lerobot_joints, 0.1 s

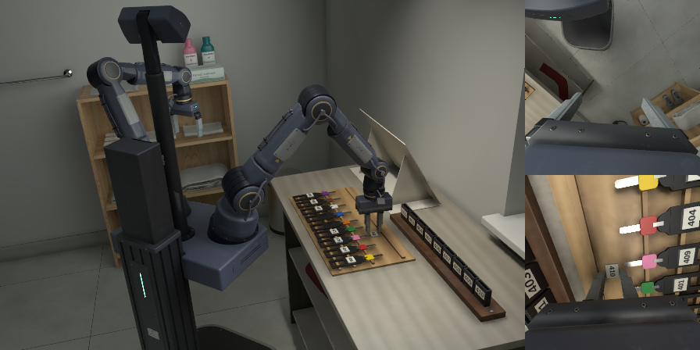R joints 34 29 -13 99 -13 38 -76, 356 -503 33, 0 0 -100, -65 76 0, 28. L joints -2 0 3 107 -21 76 10, 357 266 272, 0 0 -100, 0 100 0, 110. Torso joints 505. Base. Camera -1050 -1055 955, 74 52 -43, 54 -84 -8
{"right_j1.pos": 34.3, "right_j2.pos": 29.3, "right_j3.pos": -12.6, "right_j4.pos": 99.3, "right_j5.pos": -13.2, "right_j6.pos": 38.3, "right_j7.pos": -75.5, "right_grip.pos": 25, "left_j1.pos": -1.5, "left_j2.pos": -0.3, "left_j3.pos": 2.5, "left_j4.pos": 107.2, "left_j5.pos": -20.6, "left_j6.pos": 75.5, "left_j7.pos": 9.7, "left_grip.pos": 100, "t1.pos": 505.0, "forward.pos": 0.0, "left.pos": 0.0, "turn_left.pos": 0.0}

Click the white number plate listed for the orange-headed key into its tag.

{"right_j1.pos": 34.6, "right_j2.pos": 30.4, "right_j3.pos": -12.6, "right_j4.pos": 99.3, "right_j5.pos": -13.2, "right_j6.pos": 37.1, "right_j7.pos": -75.5, "right_grip.pos": 25, "left_j1.pos": -1.5, "left_j2.pos": -0.3, "left_j3.pos": 2.5, "left_j4.pos": 107.3, "left_j5.pos": -20.6, "left_j6.pos": 75.5, "left_j7.pos": 9.7, "left_grip.pos": 100, "t1.pos": 505.0, "forward.pos": -0.1, "left.pos": -0.1, "turn_left.pos": 0.0}
